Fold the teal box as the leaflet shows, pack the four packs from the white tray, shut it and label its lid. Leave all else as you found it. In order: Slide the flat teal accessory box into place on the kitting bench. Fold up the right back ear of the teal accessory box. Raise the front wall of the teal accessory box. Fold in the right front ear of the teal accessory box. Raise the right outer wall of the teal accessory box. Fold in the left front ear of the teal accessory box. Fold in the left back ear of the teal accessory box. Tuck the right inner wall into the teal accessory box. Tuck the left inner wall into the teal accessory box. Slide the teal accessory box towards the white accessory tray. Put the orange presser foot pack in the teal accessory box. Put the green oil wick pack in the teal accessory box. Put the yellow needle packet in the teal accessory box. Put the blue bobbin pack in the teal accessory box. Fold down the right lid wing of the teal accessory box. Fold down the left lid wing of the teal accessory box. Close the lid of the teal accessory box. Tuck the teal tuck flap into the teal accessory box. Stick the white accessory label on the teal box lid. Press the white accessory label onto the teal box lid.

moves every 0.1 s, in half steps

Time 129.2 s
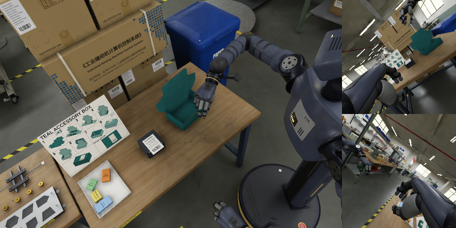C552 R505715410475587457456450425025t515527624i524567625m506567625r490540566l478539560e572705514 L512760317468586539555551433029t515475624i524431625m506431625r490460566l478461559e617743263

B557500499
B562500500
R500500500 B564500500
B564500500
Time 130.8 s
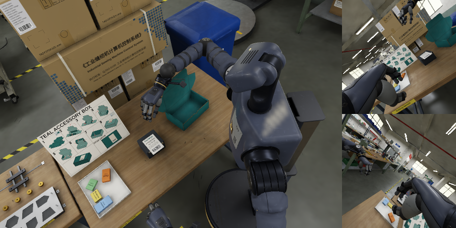C552 R448716415472587459450450429025t515527624i524567625m506567625r490540566l478539560e519705512 L448760322471586541549550429029t515475624i524431625m506431625r490460566l478461559e548744260

R499500503 B500500451
B500500443
L504498502 B500500437
R501500502 L499500503 B500500432
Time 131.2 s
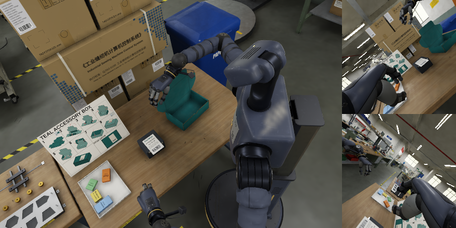C552 R457715435465587465439450439025t515527624i524567625m506567625r490540566l478539560e542705518 L440760344479586546536550421029t515475624i524431625m506431625r490460566l478461559e528744264

R501502502500502500500 B500500427
B500500423
B500500420
L503498501 B500500419
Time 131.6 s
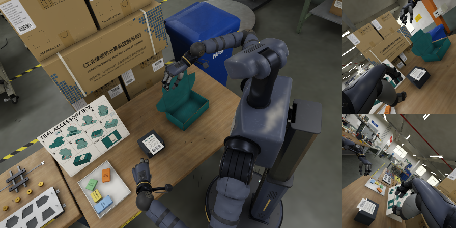C552 R473716460457587474426450455025t515527624i524567625m506567625r490540566l478539560e575705520 L435760375490586549516550415029t515475624i524431625m506431625r490460566l478461559e502744276

B500500419
B500500421
B500500423
R500498500 B500500426
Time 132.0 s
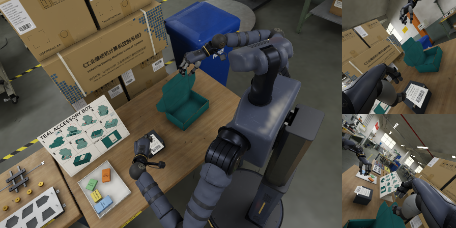C552 R494716479452587485417450474025t515527624i524567625m506567625r490540566l478539560e608705514 L437760406502586550496550414029t515475624i524431625m506431625r490460566l478461559e479744294

B500500430
B500500436
L499500498 B500500444
R499500498 B500500451
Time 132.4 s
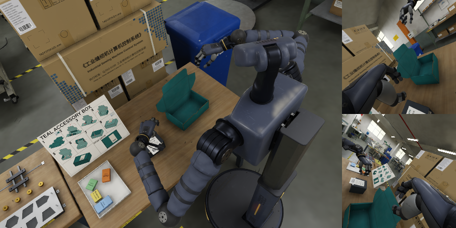C552 R514715491450587494414450490025t515527624i524567625m506567625r490540566l478539560e633705503 L444760429511586549480550416029t515475624i524431625m506431625r490460566l478461559e464744313

B500500459
L499500498 B500500467
R497500499 B500500477
R497500499500498500500 L499500498 B500500487
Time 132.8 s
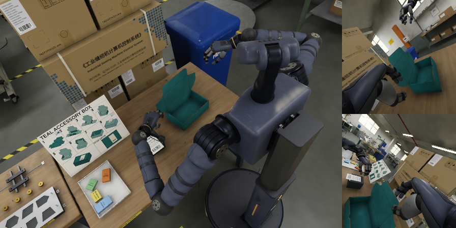C552 R524716495450587499413450498025t515527624i524567625m506567625r490540566l478539560e646705495 L449760440516586548472550418029t515475624i524431625m506431625r490460566l478461559e458744324

R497500499 L498500497
hold
hold
hold
hold
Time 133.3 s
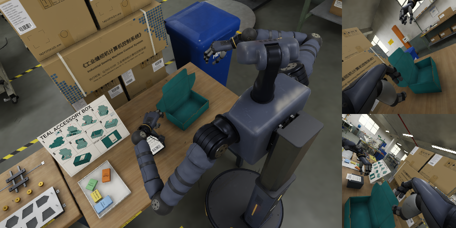C552 R524716495450587498413450498025t515527624i524567625m506567625r490540566l478539560e646705495 L449760440516586548472550418029t515475624i524431625m506431625r490460566l478461559e457743324

L479504487496486498500t500506500i500494500m500494500
L457510474493470495500t500514500i500486500m500485500
L449514467492464493500t500514500i500487500
L450514469492466493500t500509500
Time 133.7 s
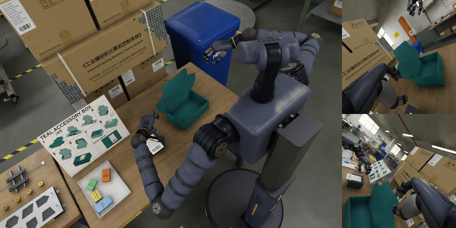C552 R524716495450587498413450497025t515527624i524567625m506567625r490540566l478539560e646705495 L442762435510588547489548413052t515486625i524420625m506419626r490460566l478461559e459741319

L450516469492466493500
L451518470492464493500
L451520470492464493500
L448518470492464493500
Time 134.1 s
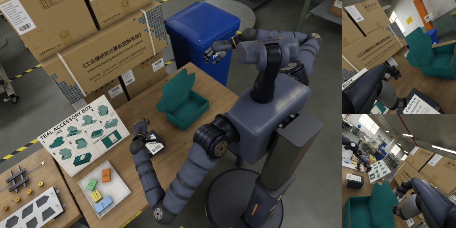C552 R524716495450587498413450497025t515527624i524567625m506567625r490540566l478539560e646705495 L431766428504590543515542410058t515490624i524417625m506416625r490460566l478461559e461738313

L448518470492466493500
L450518469492466493500
L451520470490464494500
L451520470489464493500
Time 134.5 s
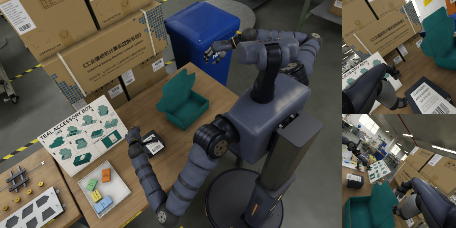C552 R524716495450587498413450497025t515527624i524567625m506567625r490540566l478539560e646705495 L419770421498593537540535415058t515490624i524417625m506416625r490460566l478461559e464740312

L449518471492464493500
L448518470492466493500
L448520470492466493500
L449520471492464493500
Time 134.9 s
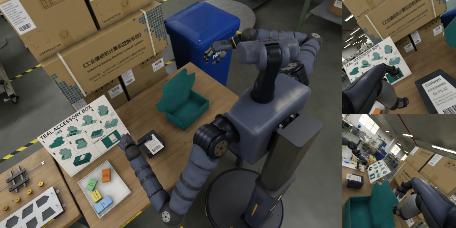C552 R524716495450587499413450497025t515527624i524567625m506567625r490540566l478539560e646705495 L408775414495595530563527427058t515490624i524417625m506416625r490460566l478461559e467744314

L449520471490464494500
L449518471490466494500
L449520471492466493500
L449522471492466493500
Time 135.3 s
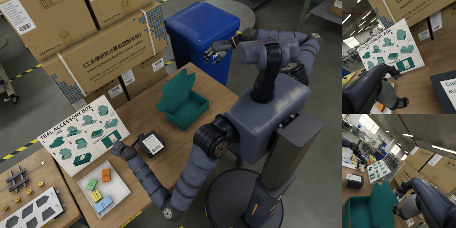C552 R524716495450587499413450497025t515527624i524567625m506567625r490540566l478539560e646705495 L397779408493597522581519445058t515490624i524417625m506416625r490460566l478461559e468749320

L448522470490464494500
L448520470490464494500
L449520471492466493500
L449522471492466493500
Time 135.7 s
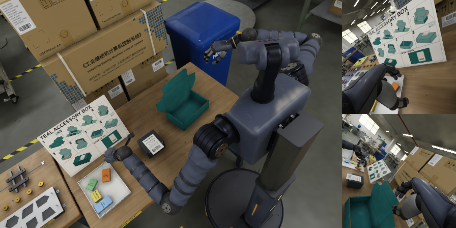C552 R524716495450587499413450497025t515527624i524567625m506567625r490540566l478539560e646705495 L385784401494599514594511467058t515490624i524417625m506416625r490460566l478461559e465752327

L448522470492466493500
L448522470490466494500
L447522472490464494500
L447522472492464493500
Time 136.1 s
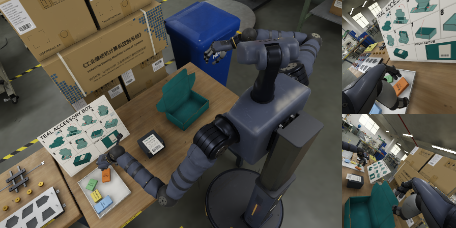C552 R524715495450587499413450497025t515527624i524567625m506567625r490540566l478539560e646705495 L374789394496600506600504493058t515490624i524417625m506416625r490460566l478461559e461753336

L448524470492466493500
L452526472492468493500
L469516483494480497500
hold
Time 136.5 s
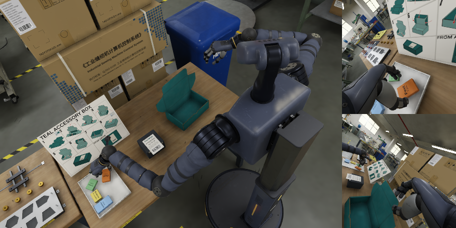C552 R524716495450587499413450497025t515527624i524567625m506567625r490540566l478539560e646705495 L365794388501600500599499514058t515490624i524417625m506416625r490460566l478461559e455751345

hold
hold
hold
hold
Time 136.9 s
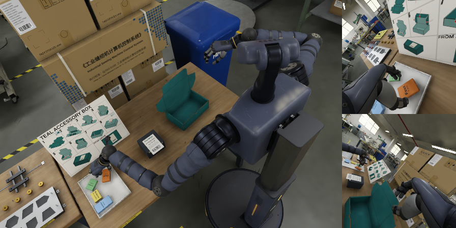C552 R524715495450587499413450497025t515527624i524567625m506567625r490540566l478539560e646705495 L365794388500600500599500514058t515490624i524417625m506416625r490460566l478461559e455751345

L501524497
L500544493
L501546495
L499536498
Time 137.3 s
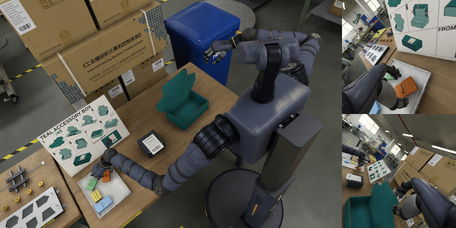C552 R524716495450587498413450497025t515527624i524567625m506567625r490540566l478539560e646705495 L365801387500600500599500514058t515490624i524417625m506416625r490460566l478461559e457752346

L500532500
L500526500
L500516500
hold
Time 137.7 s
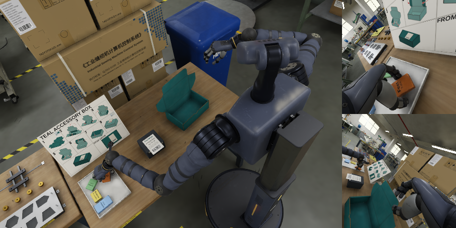C552 R524716495450587498413450497025t515527624i524567625m506567625r490540566l478539560e646705495 L365806387500600500599500514058t515490624i524417625m506417625r490460566l478461559e457753347

hold
Lt500495500i500505500m500504500
Lt500494500m500505500
Li500505500m500505500
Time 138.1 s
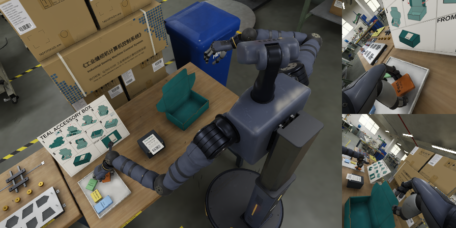C552 R524716495450587498413450497025t515527624i524567625m506567625r490540566l478539560e646705495 L365806387500600500599500514051t515486625i524421625m506420625r490460566l478461559e457753347

Lt500496500i500505500m500505500
Lt500496500i500505500m500505500
Lt500496500i500504500m500505500
Lt500496500i500504500m500505500
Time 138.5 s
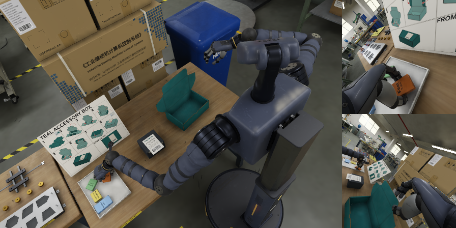C552 R524716495450587498413450497025t515527624i524567625m506567625r490540566l478539560e646705495 L365806387500600500599500514043t515484625i524426625m506426625r490460566l478461559e457753347

Lt500500499i500499500m500505500
Lt500497500i499500500m500501500
Lt500492499i500502500m500502499r500500499l501499499
Lt501487499i500505500m500503499r500500497l501500497
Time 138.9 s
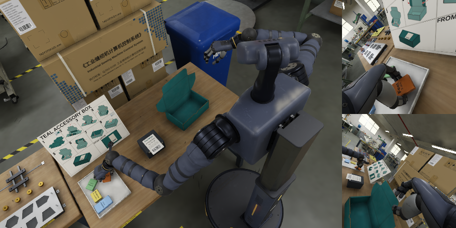C552 R524716495450587498413450497025t515527624i524567625m506567625r490540566l478539560e646705495 L365806387500600500599500514042t515483624i524426625m506427625r490460566l479461559e457753347

Lt501487498i500505499m500504498l501500497
Lt501487498i499507499m500507498r500500497l501500497
Lr500500497l501500497
Lr500500497
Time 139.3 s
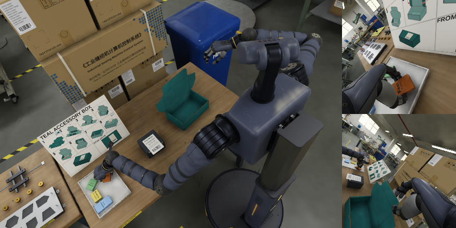C552 R524716495450587498413450497025t515527624i524567625m506567625r490540566l478539560e646705495 L365806387500600500599500514040t515482624i524427625m507427625r490460561l479461555e457753347

Lr500500497l500500498
hold
Lr500499497l500499498
L500498500
L500478500
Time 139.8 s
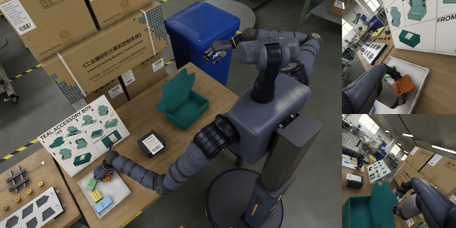C552 R524716495450587498413450497025t515527624i524567625m506567625r490540566l478539560e646705495 L365806387500600500599500514040t515482624i523427625m506427625r490459558l479460552e457753347

L500454500r499499499l500499499
L504432502500502500500
L514420508500506500500
L539424524500512500500t500488498r500499499l500499499
